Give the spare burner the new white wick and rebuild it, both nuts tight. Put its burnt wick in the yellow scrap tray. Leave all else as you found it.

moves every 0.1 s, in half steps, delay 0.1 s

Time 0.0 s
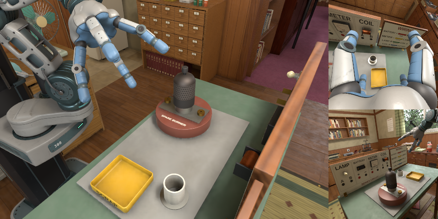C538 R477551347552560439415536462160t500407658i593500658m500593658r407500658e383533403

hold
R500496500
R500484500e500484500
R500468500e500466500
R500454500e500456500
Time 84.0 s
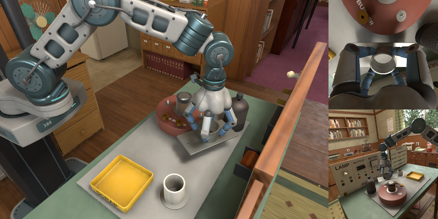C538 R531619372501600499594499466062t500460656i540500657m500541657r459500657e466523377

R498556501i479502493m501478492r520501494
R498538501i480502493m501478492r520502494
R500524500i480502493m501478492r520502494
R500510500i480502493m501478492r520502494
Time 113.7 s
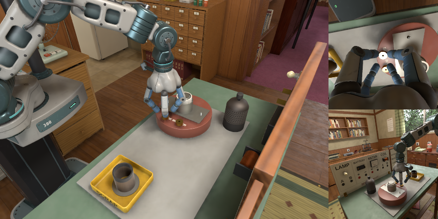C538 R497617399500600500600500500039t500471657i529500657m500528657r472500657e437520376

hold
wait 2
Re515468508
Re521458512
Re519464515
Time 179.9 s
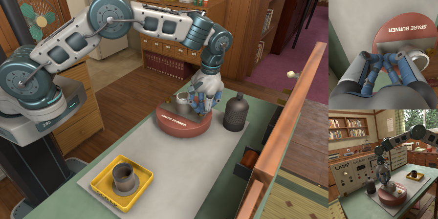C538 R531620401494600505502495600005t500489656i513500657m500513657r487500658e468532383

R499524503491622509500t500497502
R500524500493622508500
R500524500493622508500t500497502m500502501e507502505
R500524500493622508500
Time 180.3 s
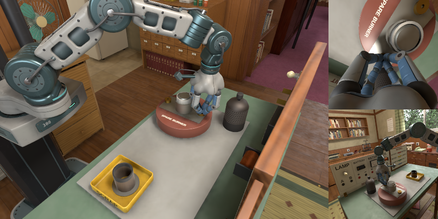C538 R531620401494600505579502562005t500487657i513500658m500511657r487500658e469529386

R498524501493622508500t500498502r501500499
R498524501493622508500m500503502
R498524501493622508500
R498524501493622508500m500504503
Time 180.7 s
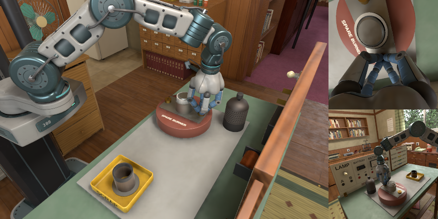C538 R531620401494600505597507478005t500487658i513500658m500511656r487500658e470528388

R498524501493622508500
R498524501493622508500i499500500m500505503r501500500
R498524501493622508500r501500500
R497524499491622509500m500506504
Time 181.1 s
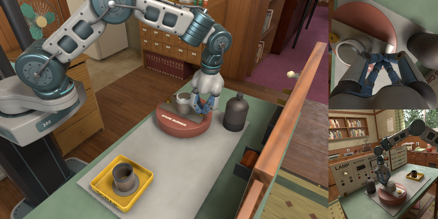C538 R531620401494600505545508411004t500487658i513500658m500510656r486500658e470526390

R496520500491622509500t500499500m500508505
R496522500491622509500t500500499m500509505
R495522498493622508500m500511505r504500498
R496520500493624508500i499500500m500513506
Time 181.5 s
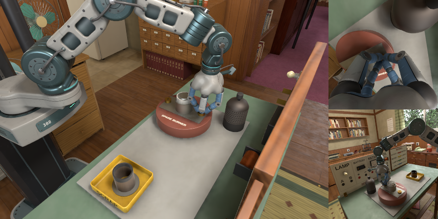C538 R531620401494600505460502409002t500486658i514500658m500507655r485500658e471525393

R496520500493616508500m500514507
R495520498495574507500m500515507r505500498
Rt500501500m500516507
Rm500517508r505500498
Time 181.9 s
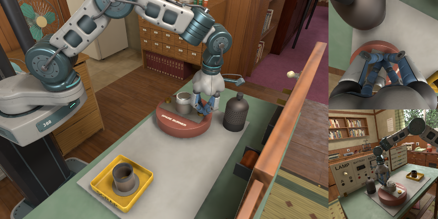C538 R532620401494600505413498451002t500487657i514500658m500508655r485500658e471524395

R490520498500504504500m500518508r506500498
Ri498500500m500519508
Ri498500499m500520508r506500497
R490518498m500521508r507500497
R492504497501502502500m500522508
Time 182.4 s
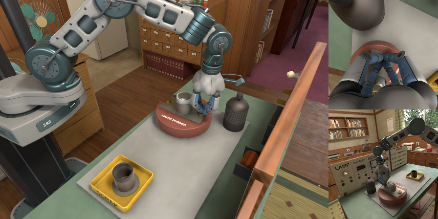C538 R532620401494600505412497452002t500487658i514500658m500508655r486500658e471524395

R495486498500500500500i497500499m500523509e491492491
R513460498499496489500m500521508
R536436500501490475500t500494500i505500500m500507500r494500500
R555428504498482461500t500482500i518500500m500505495r481500500
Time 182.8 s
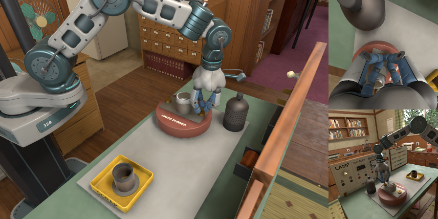C538 R534614401500600505414502450023t500487657i512500657m500529664r489500657e469522394

R568430502496478451500t500472500i529500500m500514494r469500500
R576430500493476445500t500468500i536500500m500525496r463500500
R576430500491476446500t500465500i538500500m500532498r462500500
R568438502489480452500
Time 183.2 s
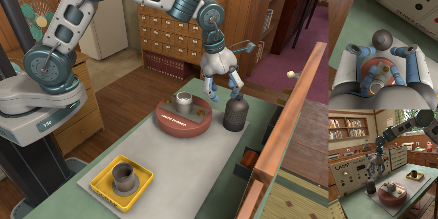C538 R550599401534594504429529436074t500454658i545500658m500547658r455500658e461514394

R557452503490484458500
R538482501493490472500
R521508501497494486500
R507514501499498494500t500499500
